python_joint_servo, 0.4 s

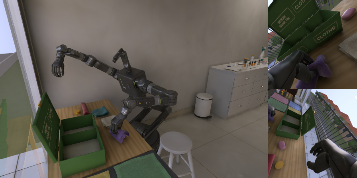R joints 143 13 -108 28 -46 83 151, 694 -132 1074, 0 0 -100, 68 74 0, 28, tips 15 26 124, 21 68 126, 4 68 125, -13 69 122, -28 71 109. L joints 65 89 -46 112 81 -56 15, 513 421 758, 0 0 -100, -98 18 0, 13, tips 16 -35 123, 20 -64 125, 4 -63 125, -13 -61 122, -28 -59 109. Torso joints 98. Base. Camera 978 1249 1419, -56 -75 -35, -80 60 -1
right.servo_j([2.496, 0.219, -1.887, 0.484, -0.806, 1.454, 2.640])
right.gripper.move(0.028)
right.move_thumb(0.015, 0.026, 0.124)
right.move_index(0.021, 0.068, 0.126)
right.move_middle(0.004, 0.068, 0.125)
right.move_ring(-0.013, 0.069, 0.122)
right.move_little(-0.028, 0.071, 0.109)
left.servo_j([1.134, 1.547, -0.796, 1.947, 1.406, -0.969, 0.264])
left.gripper.move(0.013)
left.move_thumb(0.016, -0.035, 0.123)
left.move_index(0.020, -0.064, 0.125)
left.move_middle(0.004, -0.063, 0.125)
left.move_ring(-0.013, -0.061, 0.122)
left.move_little(-0.028, -0.059, 0.109)
torso.move(0.098)
base.move(0.000, 0.000, 0.000)

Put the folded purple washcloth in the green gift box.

right.servo_j([2.495, 0.219, -1.887, 0.484, -0.806, 1.453, 2.640])
right.move_thumb(0.015, 0.025, 0.124)
left.servo_j([1.163, 1.542, -0.763, 1.944, 1.431, -1.029, 0.255])
left.gripper.move(0.000)
left.move_thumb(0.019, -0.062, 0.112)
left.move_index(0.020, -0.046, 0.119)
left.move_middle(0.005, -0.054, 0.122)
left.move_ring(-0.012, -0.057, 0.121)
